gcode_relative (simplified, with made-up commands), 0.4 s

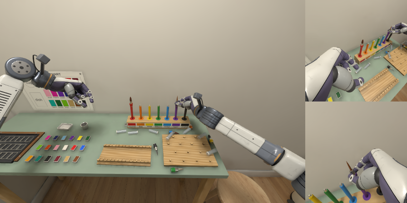R 724 -132 166, 52 72 -46, 85 -49 18, 0, tips 22 38 123, 16 60 126, 7 45 62, -10 43 56, -22 42 51. L 583 279 263, -25 -56 -79, -95 31 8, 13, tips 15 -27 124, 15 -66 126, 6 -43 74, -10 -40 66, -21 -39 60. Base. Camera 136 1 558, 84 1 -54, 1 -100 0

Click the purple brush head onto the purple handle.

T1 G91 G1 X-0.2 Y0.4 Z1.6 A0.6 B0.6 C-0.5 S0.0
T2 G91 G1 X0.0 Y0.0 Z0.0 A0.0 B0.0 C0.0 S13.1
